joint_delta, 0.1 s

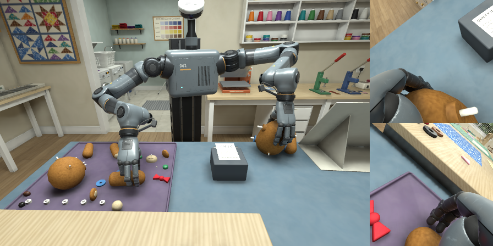R joints 3 64 -19 120 32 -65 52, 540 -344 39, 1 1 -100, 99 -17 1, 58, tips 17 10 123, 27 85 125, 6 84 125, -13 40 66. L joints 75 84 -80 123 84 -66 47, 508 227 117, -39 7 -92, -90 18 40, 95, tips 11 8 123, 29 -102 124, 6 -106 124, -17 -100 121. Torso joints 624. Base. Camera 1068 -289 469, -88 21 -42, 24 97 -2

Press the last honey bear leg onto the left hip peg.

R502500499500500498500493t500504500i500496500m500495500r500501499 L496497495496507498493485t507445498i497534502m500522500r501508501 B500500500
